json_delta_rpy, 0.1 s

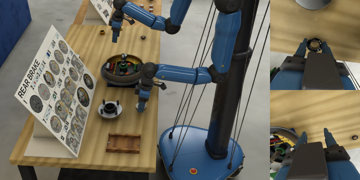R 477 -359 996, 13 -5 -99, -34 -94 0, 60. L 428 164 900, 17 -4 -98, -25 -97 0, 53. Base. Camera 677 1421 2038, -13 -77 -63, -98 18 -1

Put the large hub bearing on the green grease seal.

{"left": {"position": {"x": 3.4, "y": -21.0, "z": 15.5}, "grip": 0.46}}
